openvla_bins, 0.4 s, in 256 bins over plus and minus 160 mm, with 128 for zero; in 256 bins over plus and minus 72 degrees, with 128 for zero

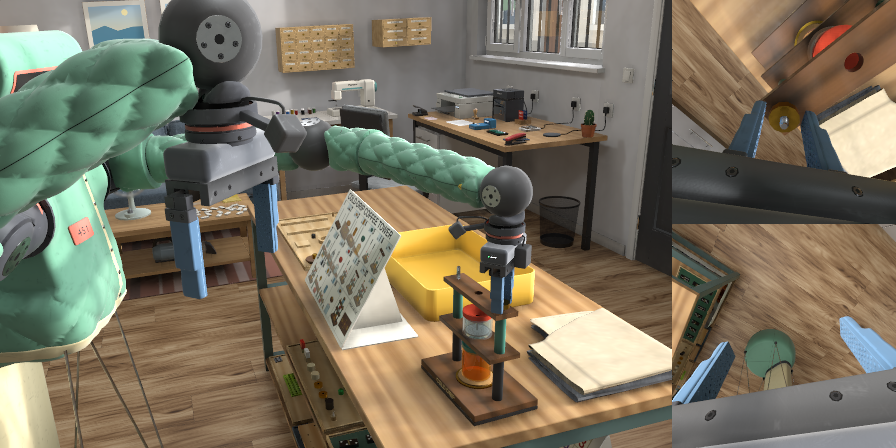R -100 35 607, 4 95 32, -45 30 -84, 110. L 302 141 1136, 5 95 31, 55 -29 78, 38. Base. Camera 742, -5 -95 -32

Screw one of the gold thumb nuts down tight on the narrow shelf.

128 128 128 128 128 128 255 128 128 128 125 52 103 88 128 128 128
